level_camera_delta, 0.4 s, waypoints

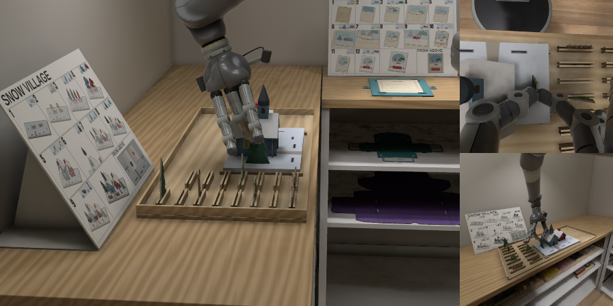R 38 443 1509, 37 91 -18, -18 -11 -98, 0, tips 0 -10 175, 30 108 170, 0 9 177, -30 102 174. Base. Camera 531, -1 31 95, 100 2 0

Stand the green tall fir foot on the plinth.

R499501500500500499502t500495500i500501499m500503500r500501500 B501500500
